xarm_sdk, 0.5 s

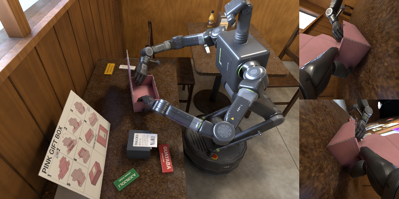R 613 -137 23, 51 24 -83, -6 97 24, 5, tips 15 33 124, 20 53 125, 4 55 125, -12 57 121, -28 61 109. L 608 97 24, 51 -23 -83, 4 97 -24, 6, tips 13 -38 123, 21 -58 124, 4 -60 124, -13 -61 122, -27 -64 109. Base. Camera 690 922 899, -10 -71 -70, -99 15 0
right.set_servo_cartesian([613.4, -137.4, 23.5, 163.7, 30.4, 175.2])
right.set_gripper_position(48)
right.move_thumb(14.7, 33.4, 124.2)
right.move_index(20.4, 52.8, 124.9)
right.move_middle(4.2, 54.8, 124.9)
right.move_ring(-12.4, 57.4, 121.4)
right.move_little(-27.8, 61.4, 109.2)
left.set_servo_cartesian([608.5, 97.0, 23.8, -163.7, 30.1, -173.9])
left.set_gripper_position(53)
left.move_thumb(13.5, -37.7, 122.5)
left.move_index(21.0, -57.7, 123.7)
left.move_middle(3.8, -59.6, 124.3)
left.move_ring(-12.5, -60.6, 121.8)
left.move_little(-27.2, -64.5, 109.4)
base.move(0.0, 0.0, 0.0)

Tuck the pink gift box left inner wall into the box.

right.set_servo_cartesian([623.3, -135.9, 20.4, 163.3, 31.4, 170.5])
right.set_gripper_position(0)
right.move_thumb(16.5, 48.7, 118.9)
right.move_index(20.5, 46.2, 122.0)
right.move_middle(4.3, 51.1, 123.1)
right.move_ring(-12.2, 55.8, 120.7)
right.move_little(-27.7, 59.3, 109.2)
left.set_servo_cartesian([637.8, 97.2, 17.7, -163.8, 30.6, -178.2])
left.set_gripper_position(0)
left.move_thumb(13.5, -47.7, 119.6)
left.move_index(20.8, -55.1, 122.8)
left.move_middle(3.9, -58.3, 123.9)
left.move_ring(-12.7, -57.8, 120.8)
left.move_little(-27.3, -63.0, 109.5)
base.move(-0.1, 0.0, 0.0)
